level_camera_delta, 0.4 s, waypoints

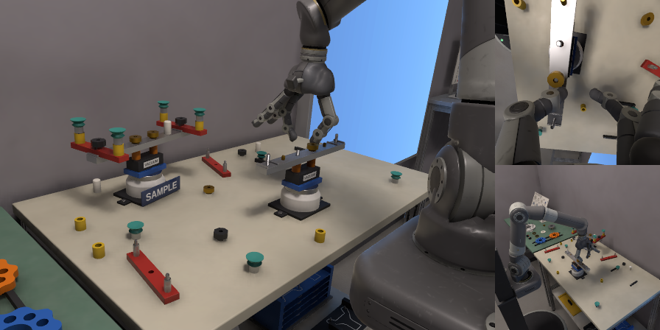R 154 266 959, 0 100 1, -79 -1 61, 37, tips 0 -29 174, 30 123 158, 0 31 178, -30 122 160. Base. Camera 428, 2 34 94, 100 -6 0

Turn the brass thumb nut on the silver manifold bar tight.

R510500478500500500511t500489502i500502498m500500500r500504496 B500500500
